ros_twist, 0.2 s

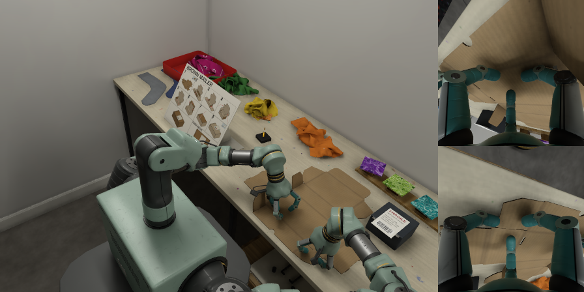R 512 -128 6, 4 23 -97, 22 95 23, 41, tips 0 -29 132, 24 14 133, -24 14 133. L 546 51 14, 7 -35 -93, 2 94 -35, 39, tips 0 26 131, 24 -14 133, -24 -14 133. Base. Camera -149 -433 984, 48 61 -63, 80 -60 3

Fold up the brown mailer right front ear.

right_twist: {linear: {x: -0.003, y: 0.024, z: 0.021}, angular: {x: 0.00, y: 0.00, z: 0.00}}
right_gripper: {position: 0.040}
right_thumb: {thumb_x: 0.000, thumb_y: 0.000, thumb_z: 0.000}
right_index: {index_x: 0.000, index_y: 0.000, index_z: 0.000}
right_middle: {middle_x: 0.000, middle_y: 0.000, middle_z: 0.000}
left_twist: {linear: {x: 0.001, y: -0.002, z: -0.001}, angular: {x: 0.00, y: 0.00, z: 0.00}}
left_gripper: {position: 0.042}
left_thumb: {thumb_x: 0.000, thumb_y: 0.008, thumb_z: 0.006}
left_index: {index_x: 0.000, index_y: 0.000, index_z: 0.000}
left_middle: {middle_x: 0.000, middle_y: 0.000, middle_z: 0.000}
cmd_vel: {linear: {x: 0.000, y: -0.001}, angular: {z: 0.00}}
